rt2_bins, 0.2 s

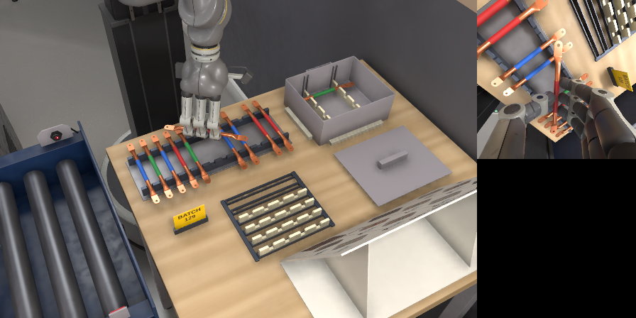R 493 -57 932, 17 -14 -97, 75 -62 22, 4, tips 0 -14 175, 30 12 178, 0 12 178, -30 12 178. Base. Camera 1222 -352 1714, -58 30 -75, 47 88 -1

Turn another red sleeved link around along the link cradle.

0 128 130 130 127 127 185 255 128 128 128 128 128 128 128 128 128 128 128 128 128 128 128
